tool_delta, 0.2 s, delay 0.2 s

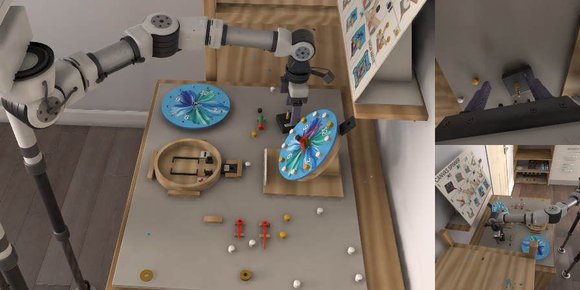R 200 1045 1210, -3 100 0, 6 1 -100, 75. Base. Camera 1089, -1 70 72, 100 1 0

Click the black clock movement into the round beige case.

R498500457501500500500 B500500500
